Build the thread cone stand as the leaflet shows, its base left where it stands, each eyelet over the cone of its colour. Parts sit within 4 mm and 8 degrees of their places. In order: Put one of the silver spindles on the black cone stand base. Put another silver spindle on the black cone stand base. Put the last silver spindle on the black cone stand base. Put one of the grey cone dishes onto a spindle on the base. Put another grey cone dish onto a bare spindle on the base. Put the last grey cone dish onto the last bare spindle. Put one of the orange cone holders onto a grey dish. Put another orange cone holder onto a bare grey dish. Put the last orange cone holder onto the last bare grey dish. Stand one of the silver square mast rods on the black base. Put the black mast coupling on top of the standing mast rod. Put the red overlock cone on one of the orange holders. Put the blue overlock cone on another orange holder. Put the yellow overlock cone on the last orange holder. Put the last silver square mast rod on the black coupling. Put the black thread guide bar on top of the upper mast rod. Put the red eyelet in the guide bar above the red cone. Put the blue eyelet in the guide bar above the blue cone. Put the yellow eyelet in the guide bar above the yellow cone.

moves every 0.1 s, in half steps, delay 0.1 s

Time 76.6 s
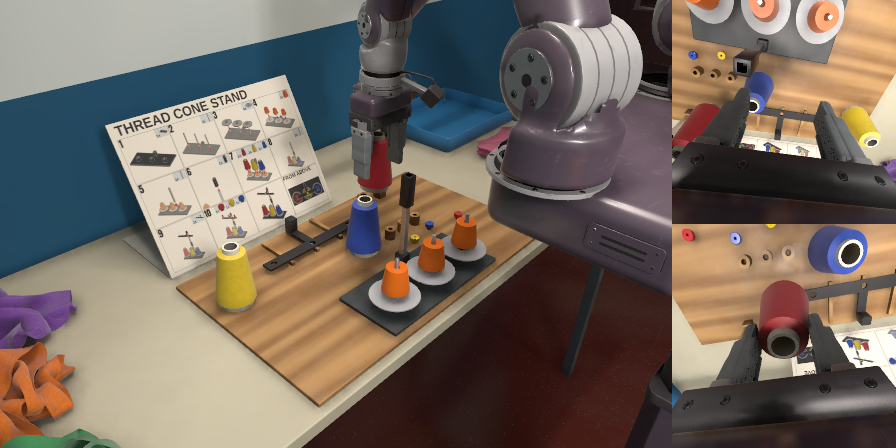C532 R516612509500600501429501430052e562508483 L509606462500600500429500430070e524488435

R461454403 L393524464
R468472395 L395526464
R479488389 L397526464
R492498386 L396524466
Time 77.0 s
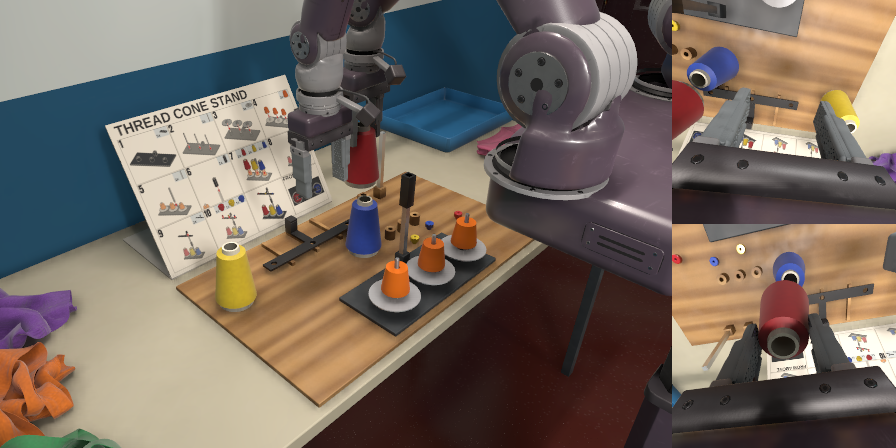C532 R508604489500600501429501430052e560504471 L486611455501600500429501430070e509495431

R505504386 L399522470
R519508386 L407522472
R533508389 L427518477
R545508395 L450512484
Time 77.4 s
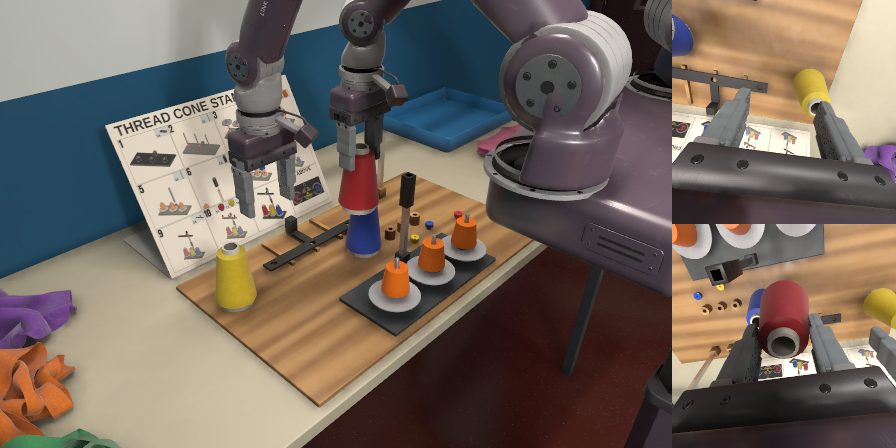C532 R509605464500600501429501430052e561501458 L465616449501600500429501430070e498503426

R553508403 L475506492
R556508414 L493500496
R550506431 L500498500500498500500
R537504452
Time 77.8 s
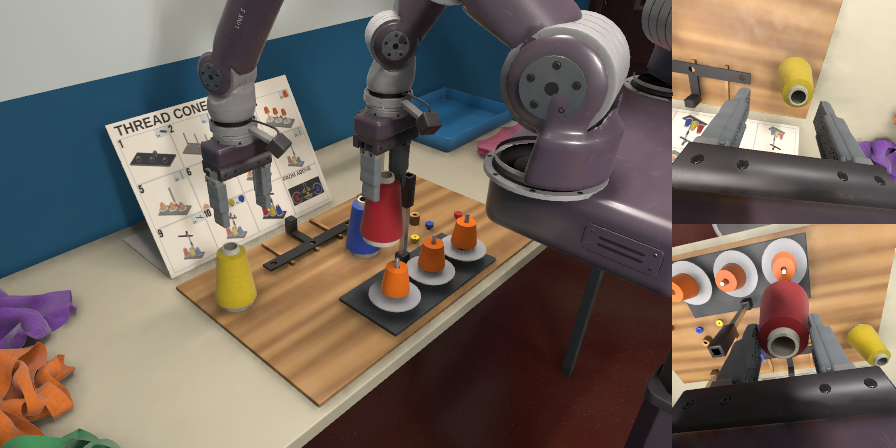C532 R518608445500600501429500430052e565498448 L460617447501600500429500430070e496505425

R521502475
hold
R504498500
R504498500 L504498500
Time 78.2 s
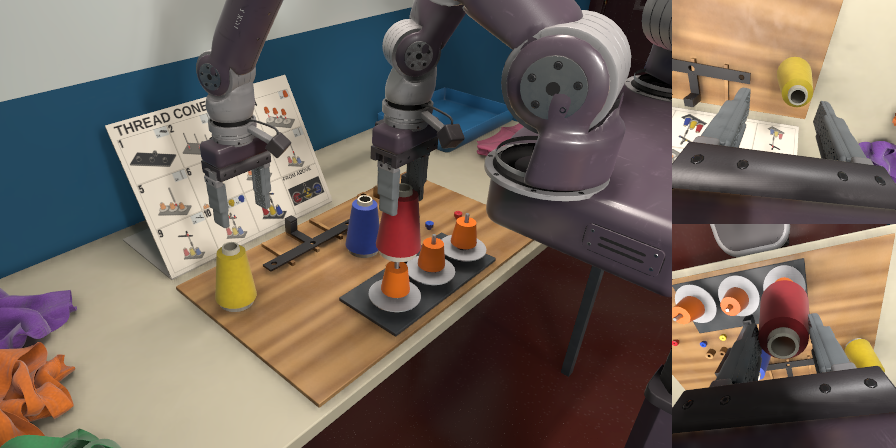C532 R522608440500600500429500430052e566498446 L459617447501600500429501429070e496506426

hold
hold
R502514501
R500530500
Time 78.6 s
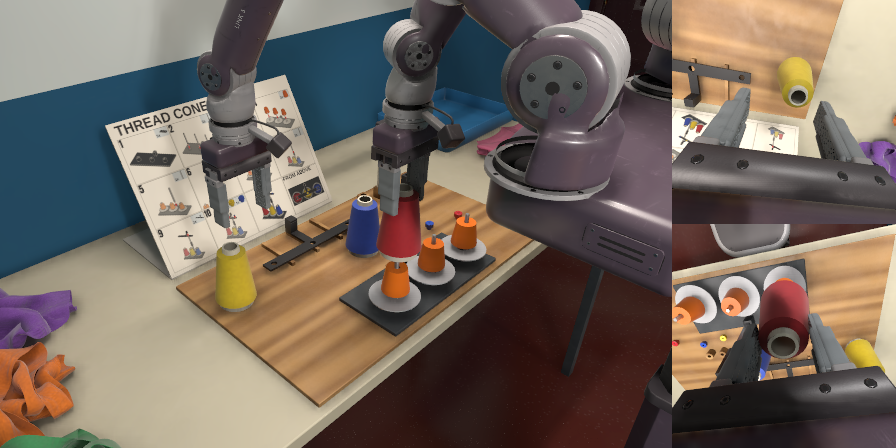C532 R522608440500600500429500430052e566498446 L460617447501600500429501429070e496506425

R500544500
R504550502
R504554502
R504554500
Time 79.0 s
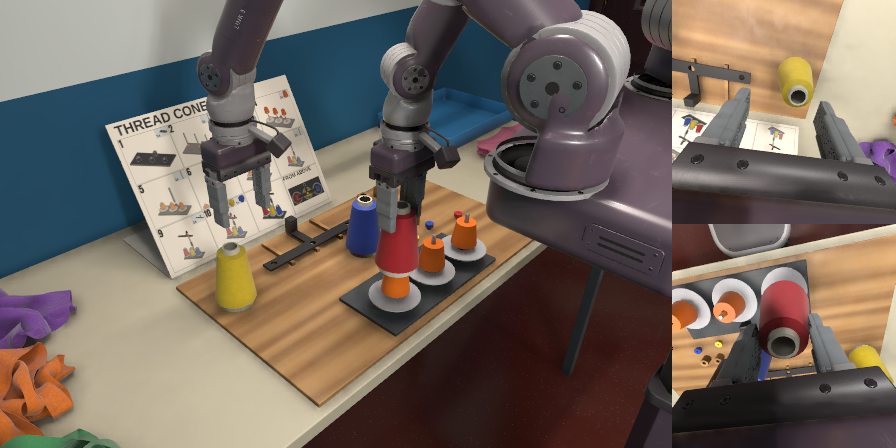C532 R522619440501600500429500430052e561506445 L460617447501600500429501429070e496506426

R504548500
R502538501501500503500
R502526501
R503516499
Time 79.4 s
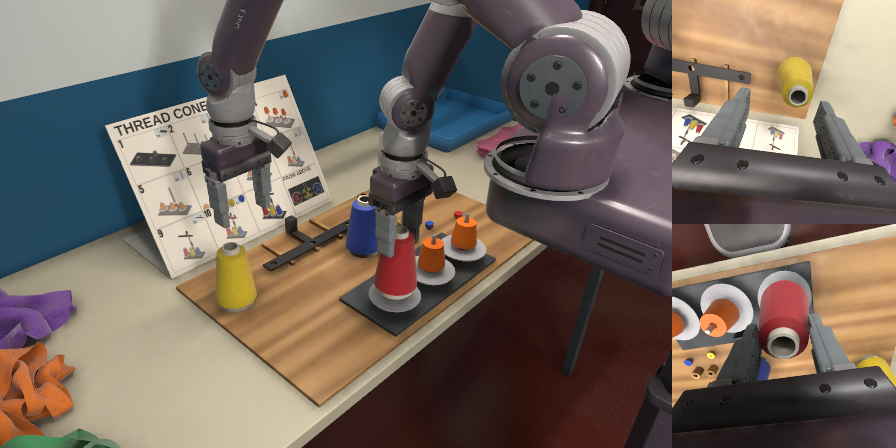C532 R521629440500600500429500430052e558513445 L460617447501600500429501429070e496505425

R504508500
hold
hold
R503498499
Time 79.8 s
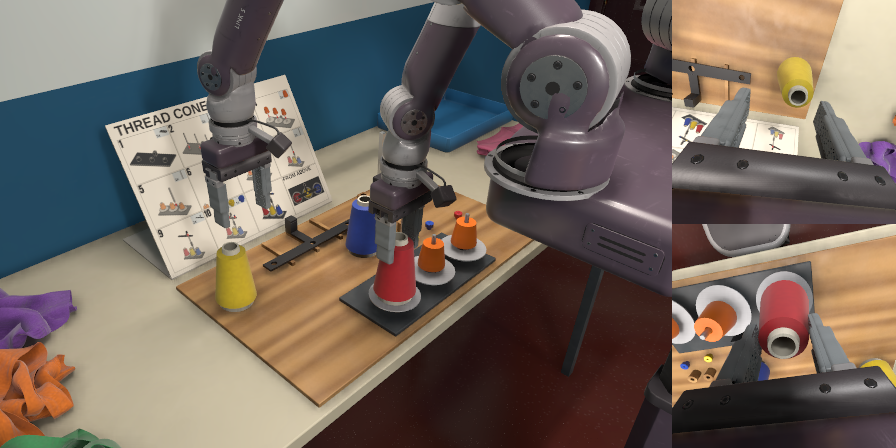C532 R521630440500600500429500430052e558514445 L460617447501600500429501429070e496506426

hold
hold
hold
R502498501500500500518
hold
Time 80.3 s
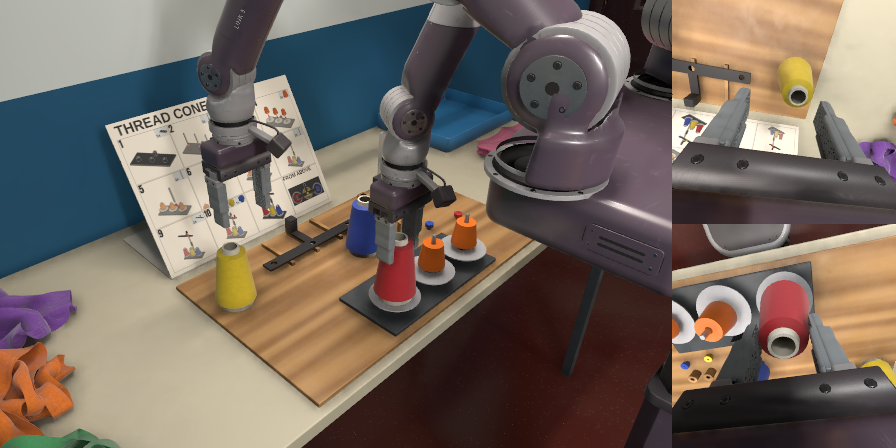C532 R521630440500600500429500430053e558514445 L460617447501600500429501429070e496506426

hold
hold
R504490500 L500502500
R504468500 L493512496
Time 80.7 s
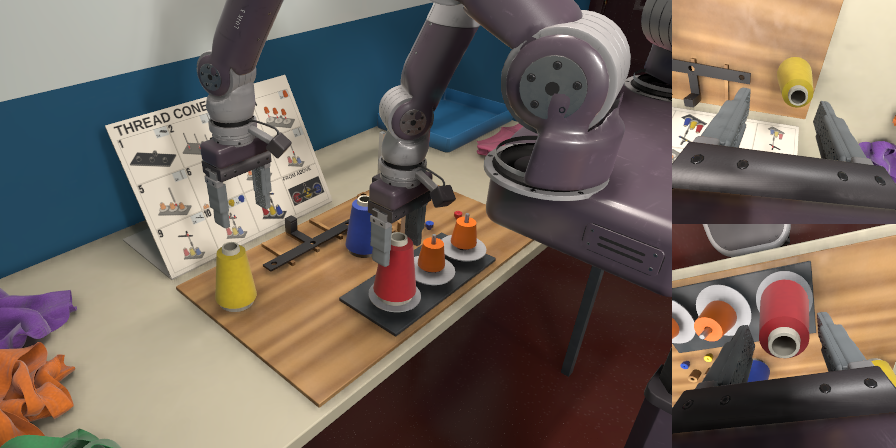C532 R521630440500600500429500430070e558514445 L460617447501600500429501429070e496506426

R504444502 L486524493
R500422509 L478534491501502503500
R495414524 L478534491
R488418550 L484526492
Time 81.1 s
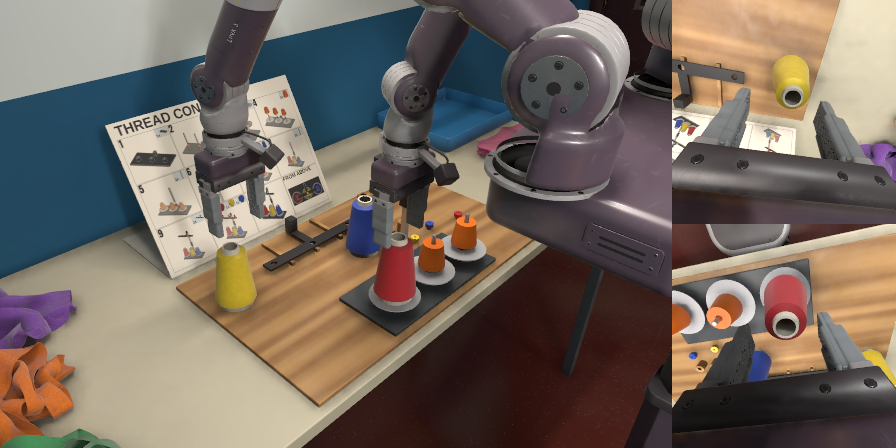C532 R521617441500600500429500430070e563502447 L455624446500600500429500430070e492512425

R484434577 L491516496
R481456598 L496506498
R477478605500500500500 L500500500
R475498608
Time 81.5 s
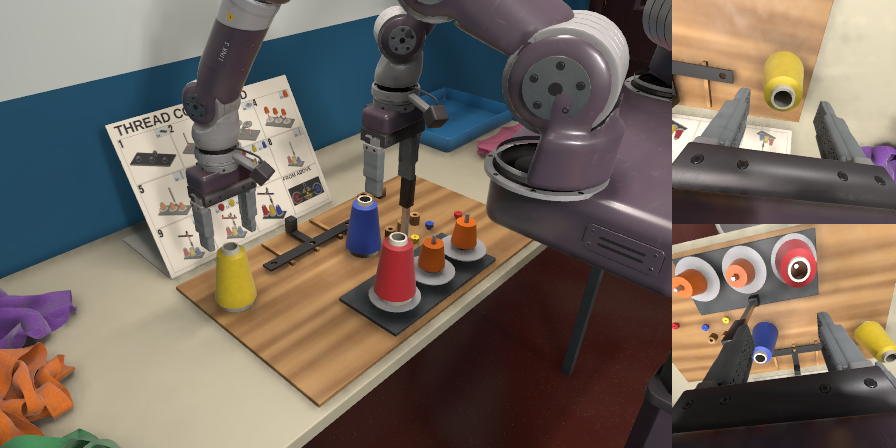C532 R517605458500600500429500430070e565497458 L453627445500600500429500430070e491515425

R476518606
R480542599
R482562585
R488578559
